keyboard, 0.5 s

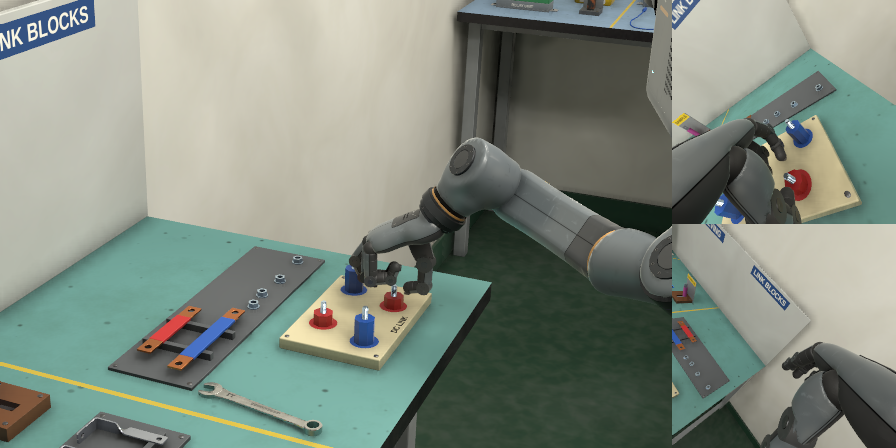R 102 266 1653, 0 100 0, -100 0 9, 96, tips 17 -13 122, 29 106 124, 6 107 125, -18 107 121. L 88 679 1373, -4 100 1, 98 4 -18, 19, tips 17 -22 108, 26 -71 109, 6 -44 74, -13 -40 66. Camera 719, 1 39 92, 100 -2 0

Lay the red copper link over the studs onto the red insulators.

L> a89 r24 s23 l1 middle 0 1 1
